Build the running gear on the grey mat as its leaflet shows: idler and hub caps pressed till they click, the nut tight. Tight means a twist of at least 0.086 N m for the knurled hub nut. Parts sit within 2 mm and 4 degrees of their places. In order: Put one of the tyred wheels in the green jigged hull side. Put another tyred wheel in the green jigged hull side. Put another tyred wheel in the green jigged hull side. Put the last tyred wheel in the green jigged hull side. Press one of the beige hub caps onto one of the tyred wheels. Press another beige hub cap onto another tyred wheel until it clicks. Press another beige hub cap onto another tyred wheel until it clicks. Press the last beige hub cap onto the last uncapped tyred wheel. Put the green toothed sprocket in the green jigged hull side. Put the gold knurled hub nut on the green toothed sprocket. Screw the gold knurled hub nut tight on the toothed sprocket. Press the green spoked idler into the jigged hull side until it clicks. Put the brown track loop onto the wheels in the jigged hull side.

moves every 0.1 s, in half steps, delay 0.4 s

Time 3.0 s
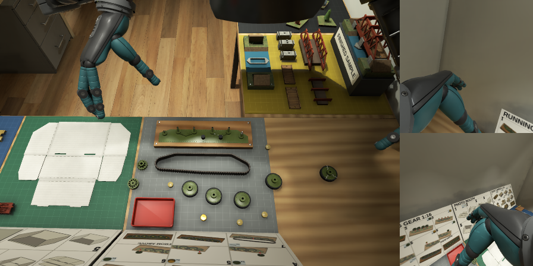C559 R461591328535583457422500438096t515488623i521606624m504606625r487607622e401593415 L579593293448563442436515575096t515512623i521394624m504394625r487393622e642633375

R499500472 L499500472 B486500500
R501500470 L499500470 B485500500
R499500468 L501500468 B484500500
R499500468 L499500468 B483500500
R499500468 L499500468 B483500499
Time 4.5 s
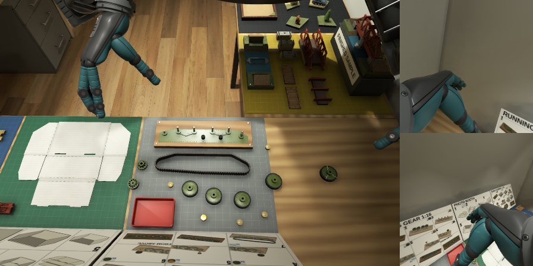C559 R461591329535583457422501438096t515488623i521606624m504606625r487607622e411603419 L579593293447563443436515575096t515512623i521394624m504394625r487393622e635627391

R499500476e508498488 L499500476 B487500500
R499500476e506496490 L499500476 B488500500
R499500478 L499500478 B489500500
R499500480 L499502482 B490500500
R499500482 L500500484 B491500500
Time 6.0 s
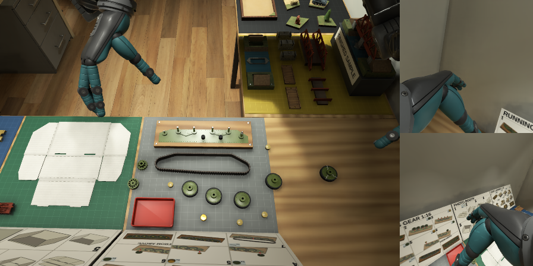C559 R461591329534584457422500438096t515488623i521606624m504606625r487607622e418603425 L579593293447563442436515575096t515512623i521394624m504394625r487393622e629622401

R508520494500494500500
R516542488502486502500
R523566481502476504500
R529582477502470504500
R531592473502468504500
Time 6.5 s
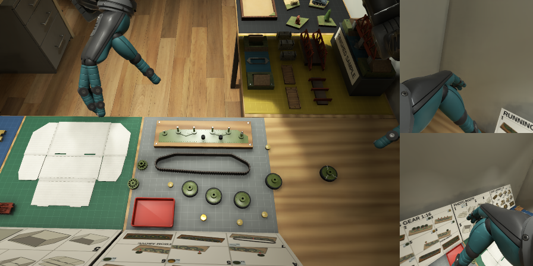C559 R461591329534583457422500438096t515488623i521606624m504606625r487607622e418603425 L579593293447563442436515575096t515512623i521394624m504394625r487393622e629622401

R533592473502468504500
R535592473502468504500
R535592473502468504500e512526500
R533592473502468504500e514522496
R533590473502468504500
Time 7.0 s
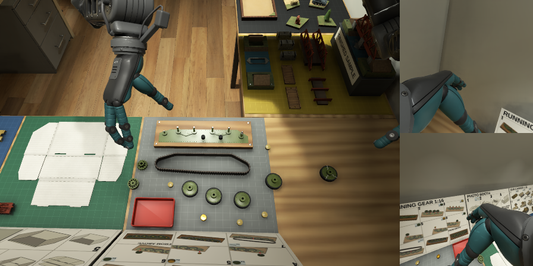C559 R468611323540586468439499421096t515488623i521606624m504606625r487607622e419610427 L579593293447563442436515575096t515512623i521394624m504394625r487393622e629622401

R533592473502468504500
R535590473502468504500
R531584475502470504500
R527572479502474504500
R520550485500482502500
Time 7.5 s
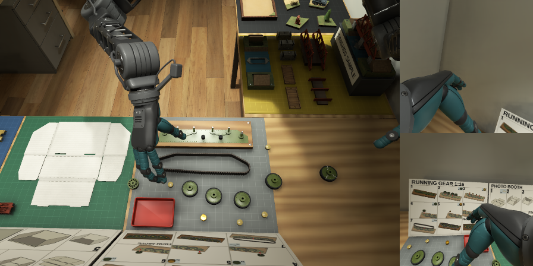C559 R478635317544588483466499406096t515488623i521606624m504606625r487607622e423617427 L579593293448563442436515575096t515512623i521394624m504394625r487393622e629622401

R512528492500490502500
R504512496
hold
hold
hold
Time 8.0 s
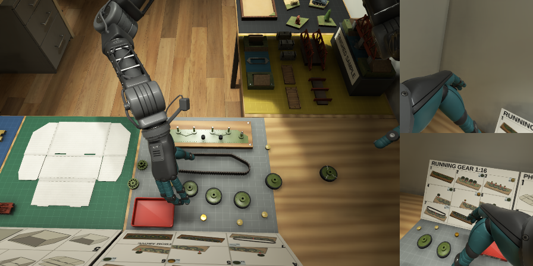C559 R485653312545589494488500401096t515488623i521606624m504606625r487607622e430623422 L579593293448563442436515575096t515512623i521394624m504394625r487393622e629622401

Rm500499500
Ri498500500m500485500r500492501
Ri496500500m500453485r500462496
Ri495500500m501446465r502438471
Rm502461454r502449450
Ri498500500m502484466r503475455
Rr501496475
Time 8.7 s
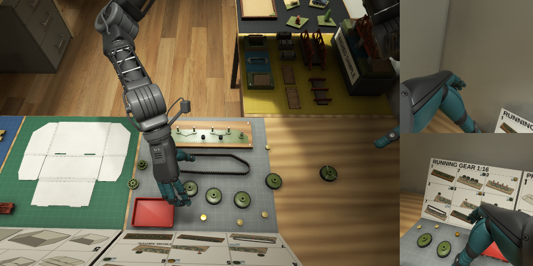C559 R485654311544590495488500401096t515488623i521606624m504602625r488605622e431623421 L579593293447563442436515575096t515512623i521394624m504394625r487393622e629622401

hold
Rr500501496
R504514500t500511501i500489501
R514538498
R530562497500498498500t500514501i500486501
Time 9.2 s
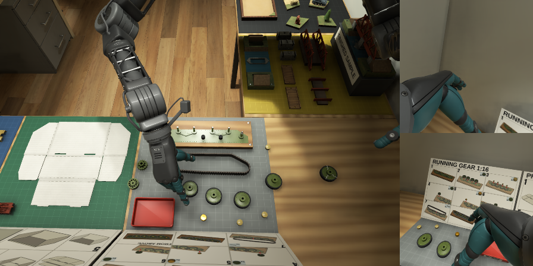C559 R485654311544590495488500401072t515488623i515605624m506544576r490539570e431623421 L579593293447563442436515575096t515512623i521394624m504394625r487393622e629622401

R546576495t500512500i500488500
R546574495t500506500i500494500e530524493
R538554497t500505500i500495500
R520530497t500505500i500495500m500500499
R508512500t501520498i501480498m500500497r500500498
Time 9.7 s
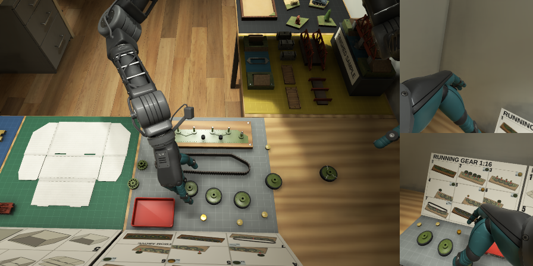C559 R488661311545589495489500401053t515500624i515593625m506543575r490540566e434626421 L579593293447563442436515575096t515512623i521394624m504394625r487393622e629622401

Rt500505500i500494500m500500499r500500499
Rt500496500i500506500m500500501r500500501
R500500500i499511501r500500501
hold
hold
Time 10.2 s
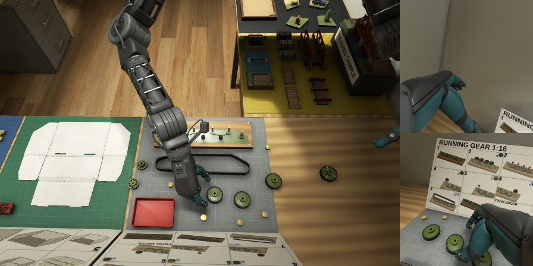C559 R496674310545589495489500401031t515514624i516577625m506543573r490540566e439630420 L579593293447563442436515575096t515512623i521394624m504394625r487393622e629622401

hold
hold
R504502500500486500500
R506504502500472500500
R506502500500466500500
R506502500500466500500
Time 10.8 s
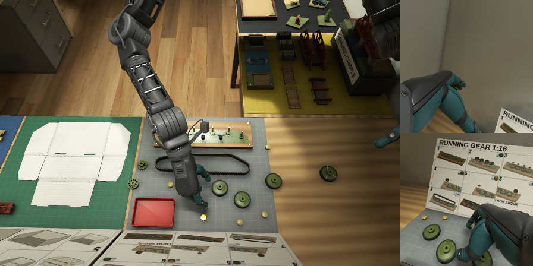C559 R496674310545589495489500401038t515510624i515583626m506543574r490540566e439630420 L579593293447563442436515575096t515512623i521394624m504394625r487393622e629622401

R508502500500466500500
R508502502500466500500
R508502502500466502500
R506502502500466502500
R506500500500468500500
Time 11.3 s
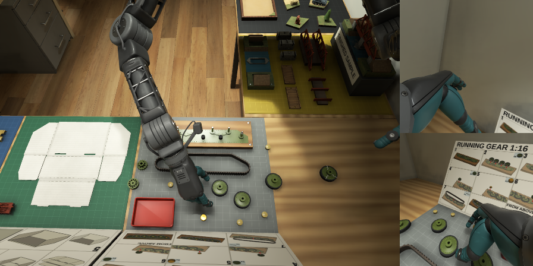C559 R498675311545589506515500401038t515510624i515583626m506543574r490540566e441629417 L579593293447563442436515575096t515512623i521394624m504394625r487393622e629622401

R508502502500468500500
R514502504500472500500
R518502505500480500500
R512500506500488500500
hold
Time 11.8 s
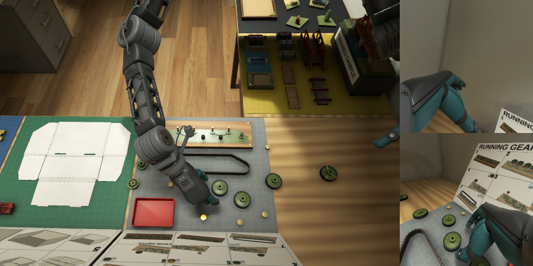C559 R499675311540590519544499410038t515510624i515583626m506543574r490540566e448626411 L579593293448563442436515575096t515512623i521394624m504394625r487393622e629622401

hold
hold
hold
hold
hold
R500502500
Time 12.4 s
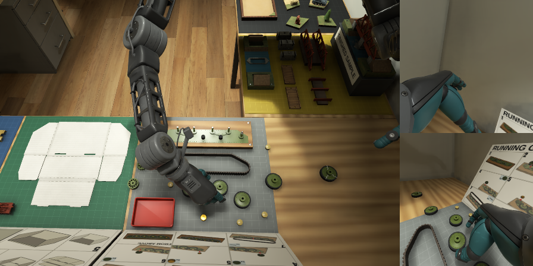C559 R502675313537590524555499417038t515510624i515583626m506543574r490540566e454624407 L579593293447563442436515575096t515512623i521394624m504394625r487393622e629622401

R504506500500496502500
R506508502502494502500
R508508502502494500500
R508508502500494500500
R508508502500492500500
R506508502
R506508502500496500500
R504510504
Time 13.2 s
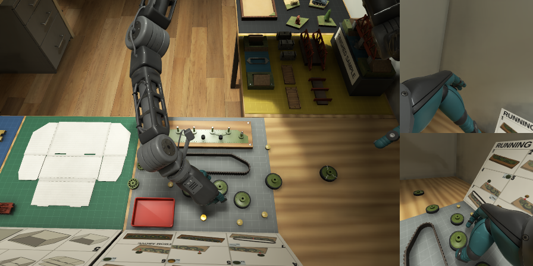C559 R503677313536590526558500419038t515510624i515583626m506543574r490540566e456624406 L579593293447563442436515575096t515512623i521394624m504394625r487393622e629622401

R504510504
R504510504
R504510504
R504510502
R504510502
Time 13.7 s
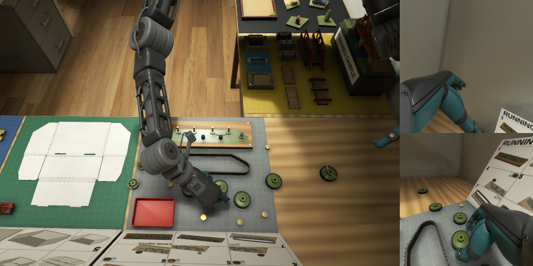C559 R505679314535590528562500421038t515510624i515583626m506543574r490540566e459624405 L579593293447563442436515575096t515512623i521394624m504394625r487393622e629622401

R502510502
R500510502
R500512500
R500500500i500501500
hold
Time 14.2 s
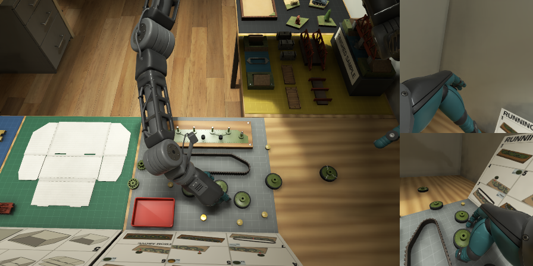C559 R506682315535590528562500421038t515510624i515583626m506543574r490540566e459625406 L579593293447563442436515575096t515512623i521394624m504394625r487393622e629622401

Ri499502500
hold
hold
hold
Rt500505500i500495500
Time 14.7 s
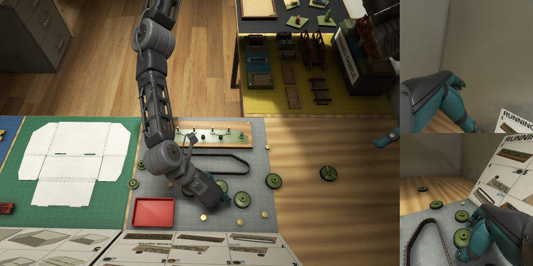C559 R506682315535590527562500421038t515510624i515583626m506543574r490540566e459625406 L579593293447563442436515575096t515512623i521394624m504394625r487393622e629622401

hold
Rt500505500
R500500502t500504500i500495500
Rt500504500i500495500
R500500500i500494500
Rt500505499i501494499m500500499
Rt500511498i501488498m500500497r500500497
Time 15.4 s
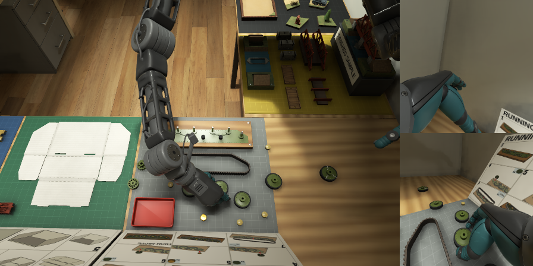C559 R506682314535590527562500421032t515515624i515580626m506543574r490540566e459625406 L579593293447563442436515575096t515512623i521394624m504394625r487393622e629622401

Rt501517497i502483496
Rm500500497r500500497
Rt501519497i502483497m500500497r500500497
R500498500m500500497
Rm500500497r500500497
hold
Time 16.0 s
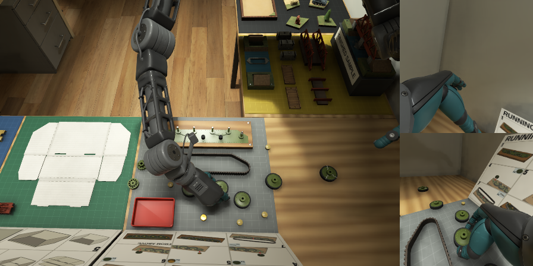C559 R506682315535590528562500421027t515517624i515575625m506543572r490540564e459625406 L579593293447563442436515575096t515512623i521394624m504394625r487393622e629622401

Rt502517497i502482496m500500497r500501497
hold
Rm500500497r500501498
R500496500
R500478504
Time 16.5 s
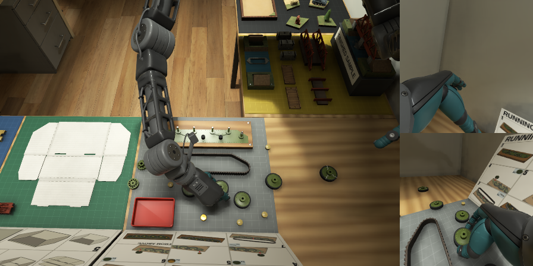C559 R506682315535590528562500421027t515518624i515576625m506544567r490541559e459625406 L579593293447563442436515575096t515512623i521394624m504394625r487393622e629622401

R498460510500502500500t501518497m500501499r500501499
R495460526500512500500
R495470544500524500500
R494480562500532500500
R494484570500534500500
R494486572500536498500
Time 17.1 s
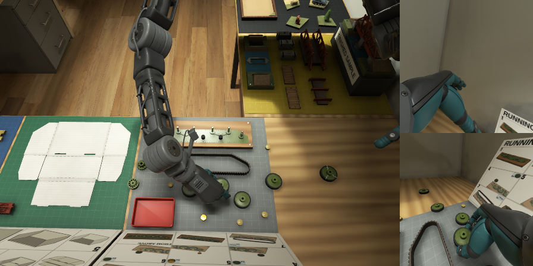C559 R506678315535590527561500421027t516518624i515575625m506544564r490542557e456625407 L579593293447563442436515575096t515512623i521394624m504394625r487393622e629622401

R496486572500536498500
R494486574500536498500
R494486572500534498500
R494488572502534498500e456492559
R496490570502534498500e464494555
